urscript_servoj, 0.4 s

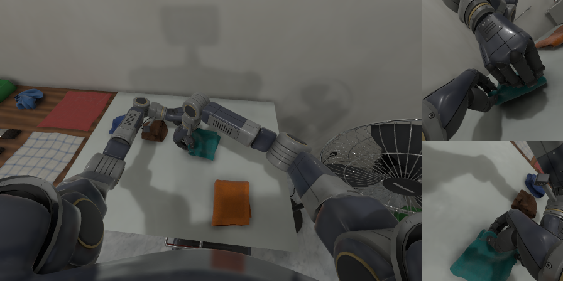R joints -9 59 -65 63 60 -78 -27, 440 127 847, 0 -31 -95, 0 95 -31, 3, tips 16 40 123, 21 58 125, 4 58 125, -13 53 122, -27 54 109. L joints 33 47 -47 42 104 -87 -99, 543 129 846, 2 -56 -83, -3 83 -56, 2, tips 16 -41 122, 22 -59 125, 4 -58 125, -13 -53 122, -28 -55 110. Torso joints 583. Base. Head 5 57. Camera 104 8 1431, 54 5 -84, 9 -100 0
servoj([-0.1484, 1.0277, -1.1399, 1.1064, 1.0479, -1.3641, -0.4781]) # right
rq_move(246) # right
set_thumb([0.016, 0.040, 0.123]) # right
set_index([0.021, 0.058, 0.125]) # right
set_middle([0.004, 0.058, 0.125]) # right
set_ring([-0.013, 0.053, 0.122]) # right
set_little([-0.027, 0.054, 0.109]) # right
servoj([0.5718, 0.8238, -0.8282, 0.7396, 1.8231, -1.5268, -1.7351]) # left
rq_move(249) # left
set_thumb([0.016, -0.041, 0.122]) # left
set_index([0.022, -0.059, 0.125]) # left
set_middle([0.004, -0.058, 0.125]) # left
set_ring([-0.013, -0.053, 0.122]) # left
set_little([-0.028, -0.055, 0.110]) # left
set_torso([0.583])
set_base([0.000, 0.000, 0.0000])
set_head([0.0862, 0.9938])

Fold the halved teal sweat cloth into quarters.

servoj([-0.1380, 0.9777, -1.1240, 1.1066, 1.0438, -1.2713, -0.5159]) # right
rq_move(255) # right
set_thumb([0.018, 0.059, 0.115]) # right
set_index([0.020, 0.047, 0.121]) # right
set_middle([0.004, 0.053, 0.122]) # right
set_ring([-0.013, 0.053, 0.121]) # right
servoj([0.5990, 0.8378, -0.8771, 0.7980, 1.7240, -1.4918, -1.6807]) # left
rq_move(255) # left
set_thumb([0.017, -0.058, 0.115]) # left
set_index([0.020, -0.046, 0.121]) # left
set_middle([0.004, -0.052, 0.122]) # left
set_base([0.000, 0.000, 0.0001])
